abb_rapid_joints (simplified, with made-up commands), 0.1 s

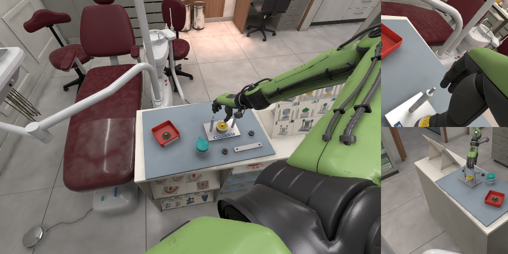R joints -48 107 110 -14 102, 449 -396 171, 6 2 -100, 99 13 7, 47, tips 15 16 125, 21 78 126, 4 78 126, -13 78 122. Torso joints 788. Base. Camera 112 -39 734, 50 -30 -81, -52 -86 0
MoveAbsJ [-47.8,107.5,110.1,-14.5,101.9], v10, fine, tool0;
g_MoveTo 47.1;
Set_thumb [15.2,16.0,125.0];
Set_index [20.7,78.1,126.0];
Set_middle [3.6,78.0,125.9];
Set_ring [-12.7,77.7,121.9];
Set_torso [788.4];
Set_base [0.0,0.0,0.0];

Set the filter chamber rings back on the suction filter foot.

MoveAbsJ [-47.3,110.0,115.8,-15.2,98.8], v300, fine, tool0;
g_MoveTo 81.3;
Set_thumb [15.2,-1.5,124.9];
Set_index [20.7,95.4,125.9];
Set_middle [3.6,95.0,124.9];
Set_ring [-12.8,94.8,121.6];
